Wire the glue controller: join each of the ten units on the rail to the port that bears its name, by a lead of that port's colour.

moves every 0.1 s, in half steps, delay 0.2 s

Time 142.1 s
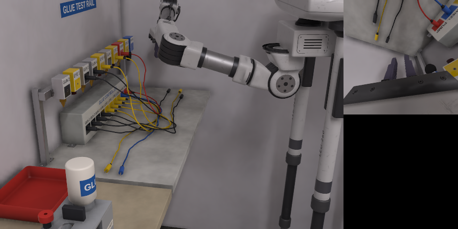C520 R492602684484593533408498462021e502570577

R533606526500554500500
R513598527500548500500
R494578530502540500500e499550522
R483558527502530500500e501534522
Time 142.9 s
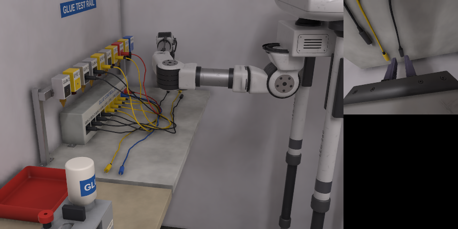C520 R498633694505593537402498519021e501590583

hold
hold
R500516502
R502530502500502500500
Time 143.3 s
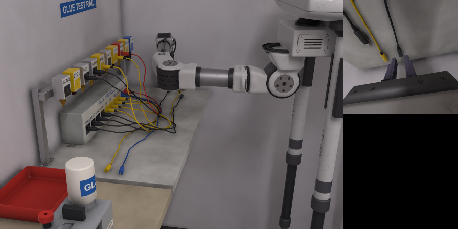C520 R498633695505593537402497520021e501590584

R502538502
R500534502
R500524500
R500514500500500500479
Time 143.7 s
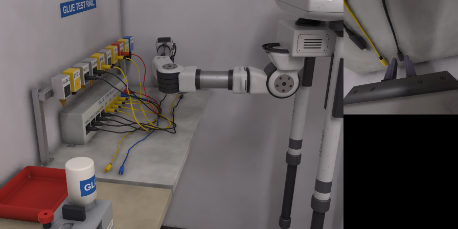C520 R499640695505593537402498521021e501594584

hold
hold
hold
hold
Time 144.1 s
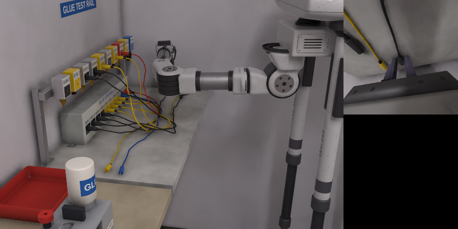C520 R499641695505593537402498521013e501595584

hold
R500498500
R502486500e500488502
R506472496500498500500e498476494
R521458485500486500500
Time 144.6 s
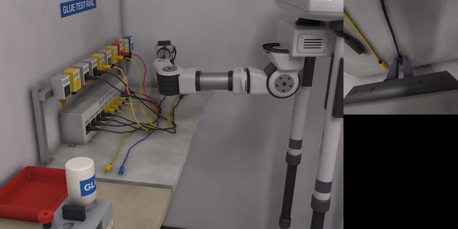C520 R499641695506593537402498521013e501594584

R534450468500472498500
R533430444500462498500
R524424421498456498500
R511420404498454500500e502440418
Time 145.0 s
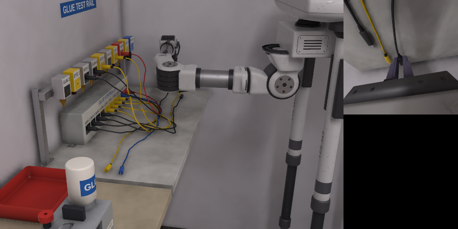C520 R503632691501593538400498508013e500587578

R499424396498456500500e509440412
R486426391498456498500e513450407
R478428389498456498500e519456407
R468430390498456498500e525456407
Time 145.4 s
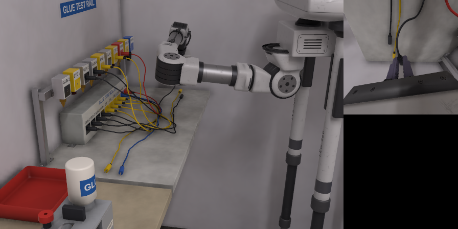C520 R505617672489593536403497477013e502576560

R460436390498456500500e531458409
R450438391500456500500
R442442391500454500500
R433448396498452498500
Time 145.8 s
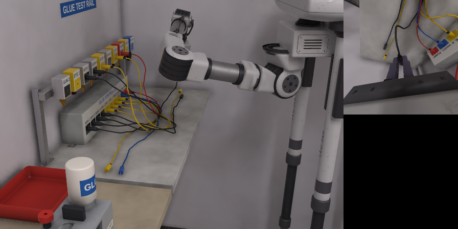C520 R497601648478593530417498445013e507569542

R423454402498448498500e535470442
R409460411498446500500e530468458
R398468421500444500500e523470475
R395482442500446500500e510476499
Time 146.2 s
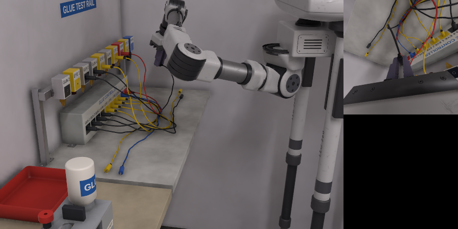C520 R482591627469593520441498419013e514563530

R400492465500450500500
R419500486498460500500
R438502499500470500500
R462504504500484502500
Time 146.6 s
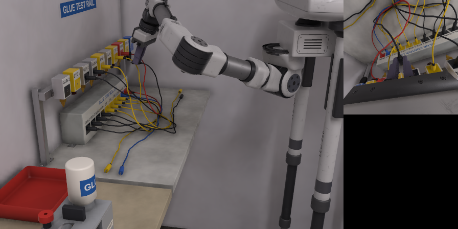C520 R464589619465593510469498405013e514560532

R478502505500494502500
hold
hold
hold
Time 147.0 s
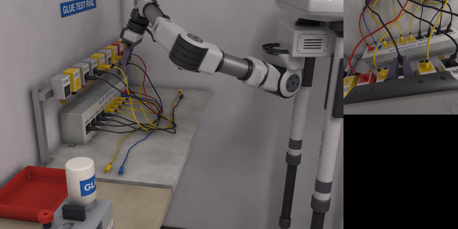C520 R457589619463593506479498402013e513559536

hold
R486498505
R471498511500500502500
R467498512e493496522
R472500509e495496516
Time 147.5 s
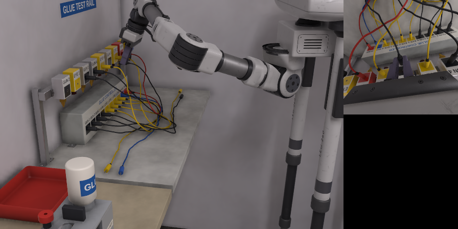C520 R455589620463593506479498402013e512560537

R474498507e495498514
R474500505502500504500
R476502509502500506500
R478502507
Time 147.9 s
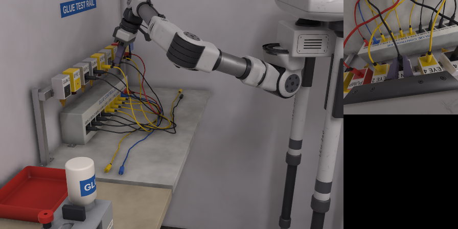C520 R450589621462593506479497402013e511559540

R480500507502500506500
hold
R496500504502500502500
R502500502502500500500
